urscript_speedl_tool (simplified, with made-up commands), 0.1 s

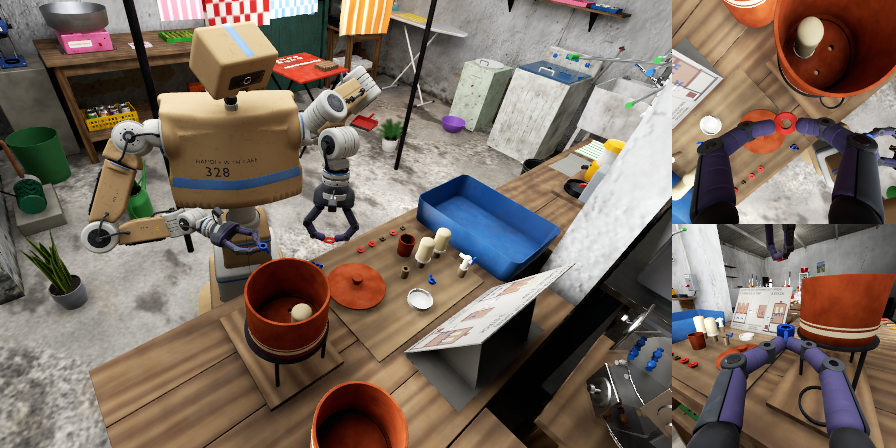R -157 714 715, 89 -5 -44, -44 5 -90, 0, tips 0 -5 144, 0 9 146. L 37 588 621, 0 97 -26, -100 1 3, 20, tips 0 20 131, 0 -17 130. Base. Camera 907, 6 65 76, 100 -9 0

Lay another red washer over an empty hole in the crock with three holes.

right: speedl(in_tool([0.000, 0.000, 0.000, 0.00, 0.00, 0.00]), a=5)
right: rq_move(255)
right: set_thumb([0.000, 0.000, 0.000])
right: set_index([0.000, 0.000, 0.000])
left: speedl(in_tool([0.003, -0.001, 0.001, 0.00, 0.00, 0.00]), a=5)
left: rq_move(244)
left: set_thumb([0.000, 0.000, 0.000])
left: set_index([0.000, 0.000, 0.000])
set_base([0.101, -0.233, 0.05])
